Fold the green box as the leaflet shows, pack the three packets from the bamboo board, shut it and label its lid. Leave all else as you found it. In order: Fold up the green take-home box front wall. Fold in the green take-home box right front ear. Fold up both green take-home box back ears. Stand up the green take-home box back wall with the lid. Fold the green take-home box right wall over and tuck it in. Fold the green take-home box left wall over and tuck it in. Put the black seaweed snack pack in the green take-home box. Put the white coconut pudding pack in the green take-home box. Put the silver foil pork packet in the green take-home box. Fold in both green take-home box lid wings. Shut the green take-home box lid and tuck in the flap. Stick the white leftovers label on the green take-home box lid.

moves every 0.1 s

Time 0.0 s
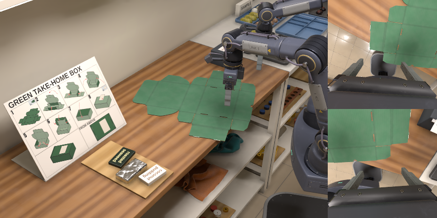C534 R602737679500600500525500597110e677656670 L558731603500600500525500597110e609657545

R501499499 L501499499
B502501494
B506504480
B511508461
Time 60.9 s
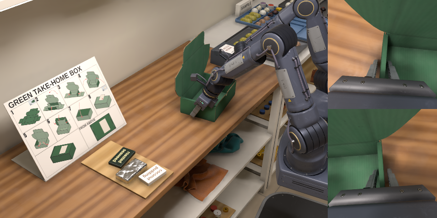C534 R555768679459588522547500588028e632660652 L528768629459588523547499588027e589661574

R500500500501500501500 L500500499500499501500
R497498501502498503500 L499498499501499503500
R494495502501498503503 L498494498501499503504
R498485500499499500500 L503482496499499500500
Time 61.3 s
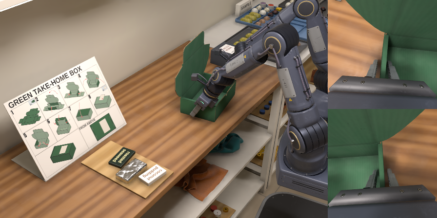C534 R554767679456587523546500589028e632660652 L527767629456587523546500589027e591660575

R505472497498500496506 L508468494498499496507
R512459497497498493500 L509455489497497492500
R515452499496495491500 L504449481496493490500
R516454509497487491500 L488460470498485491500
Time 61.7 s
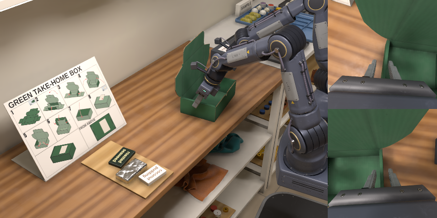C534 R557755679462591519544500590034e644656657 L529753625462591518543500590034e593656562

R515462519498480493500 L471479460500477493500
R513472527499476494500 L459492454501472495500
R512478528499474495503 L458494453501471496500
R512481528500474496500 L458494452501471496500
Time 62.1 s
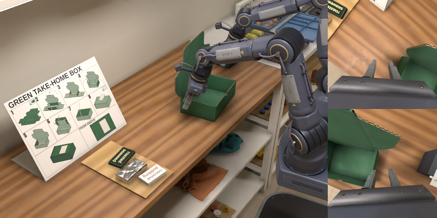C534 R563740687468594507517499598034e653657666 L517745610467594507512497599034e589657558

R512480529500473496500 L458494452501470496500
R511481528500474496500 L459499454502471496500
R512481529499474496500 L460504454502471497500
R513481530500474496500 L459511453501471497500
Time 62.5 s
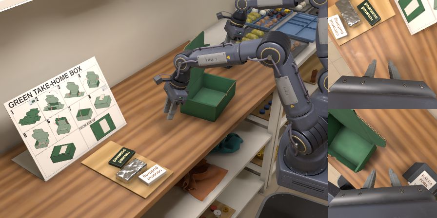C534 R568731700474596493476500597037e653659671 L497744588473596495465495594034e581661561

R513481530500474496500 L459516453501471496500
R512481529500473496500 L459520453501471496500
R512481529500474496503 L460519455501472497500
R512482527500476496500 L463518457501473497500
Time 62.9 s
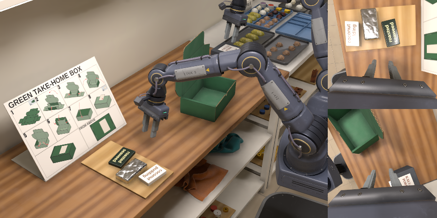C534 R573723713483597485442503581037e648663677 L480751570483598487430497571034e565673565

R511485523500479496500 L465517460501474497500
R507491515500487498500 L471514467501479498500
R503496506500495499500 L479510476501485499500
L489504487501492499500
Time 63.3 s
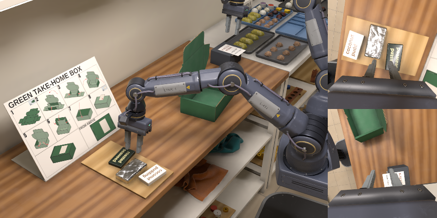C534 R576719719490598482427505568040e643667682 L467757556492598484412500547034e550689562

hold
hold
L501499500500500501500
hold
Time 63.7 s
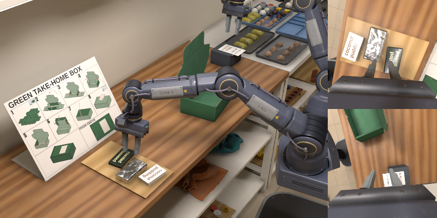C534 R576719719490598482427506568040e643667682 L466758555493599485410500544034e549691562

L501499499
hold
hold
hold
L501499499
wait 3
B501503497
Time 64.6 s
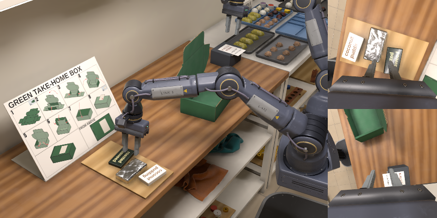C534 R576719719490598482427505568040e643667682 L466758555492599485410500544034e549691561

B504513488
L501499499 B507523478
R499499497 B507526476
B505517484
